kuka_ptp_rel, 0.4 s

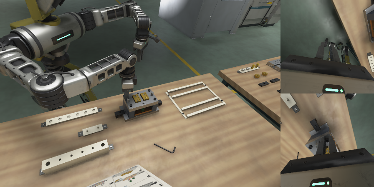R joints 89 12 -89 87 -90 91 38, 440 6 107, -1 0 -100, -59 81 1, 12. L joints 103 65 -96 118 98 -93 -124, 380 270 157, 0 0 -100, 6 -100 0, 19. Torso joints 413. Base. Camera 696 -438 627, -27 66 -70, 89 45 8

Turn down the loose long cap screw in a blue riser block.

R: PTP_REL {A1 -0.26, A2 0.18, A3 0.31, A4 0.32, A5 -0.33, A6 -0.05, A7 51.67}
R: GRIP(0.0)
